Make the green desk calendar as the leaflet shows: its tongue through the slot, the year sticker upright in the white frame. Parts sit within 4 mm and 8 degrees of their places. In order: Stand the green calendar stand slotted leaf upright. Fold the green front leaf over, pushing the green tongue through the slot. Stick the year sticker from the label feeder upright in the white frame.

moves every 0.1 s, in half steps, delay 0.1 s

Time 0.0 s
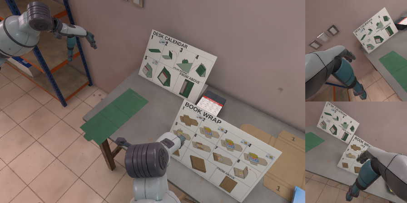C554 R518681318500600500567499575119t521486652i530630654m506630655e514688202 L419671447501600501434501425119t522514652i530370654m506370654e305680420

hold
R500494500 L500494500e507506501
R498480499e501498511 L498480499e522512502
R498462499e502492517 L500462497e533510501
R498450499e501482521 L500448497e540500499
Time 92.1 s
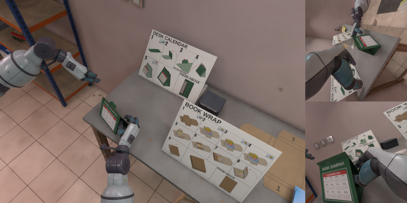C554 R473734387465543583578464551017t522539653i530577654m505577654e471763221 L428699435543574551428494569041t521484653i521399655m509446593e300706384

R530498464e526490462
R527490460e527490460
R520478452e527490456
R515468444e528488451 L500500500
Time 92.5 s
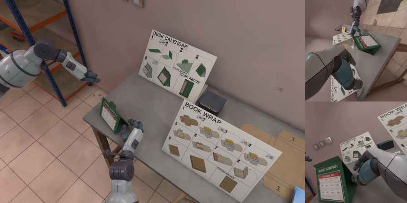C554 R478733381465543583578464551017t522540654i530577654m505577654e476762214 L428699435543574551428494569041t521484653i521399655m509446593e300706384

R514464443e528486451
R512468447e526484455
R511474453e523486460
R508478465500500500500e517488470
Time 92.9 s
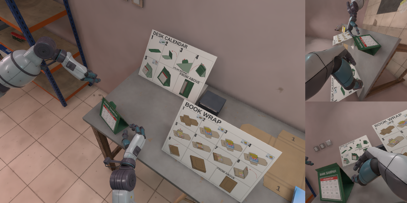C554 R481727369466543583578464551017t522540654i530577654m505577654e481759205 L428699435543574551428494569041t521484653i521399655m509446593e300706384

R505488480
R502492492
R502498497
hold
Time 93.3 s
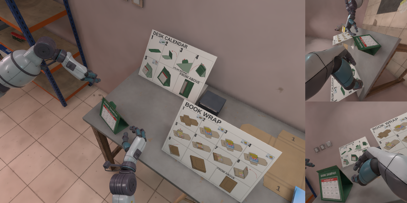C554 R482723364466543583578464551017t522540654i530577654m505577654e483758200 L428699435543574551428494569041t521484653i521399655m509446593e300706384

hold
hold
hold
hold
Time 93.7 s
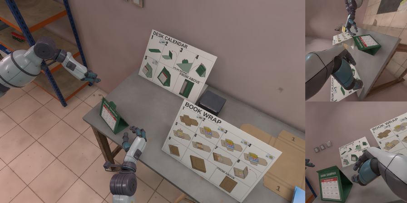C554 R482723364466543583578464551017t522540654i530577654m505577654e483758200 L428699435543574551428494569041t521484653i521399655m509446593e300706384

hold
hold
hold
hold
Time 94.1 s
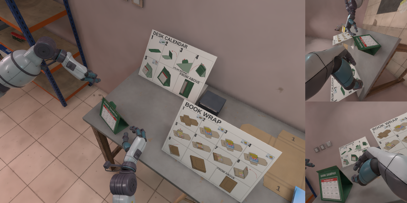C554 R482723364466543583578464551017t522540654i530577654m505577654e483758200 L428699435543574551428494569041t521484653i521399655m509446593e300706384

done
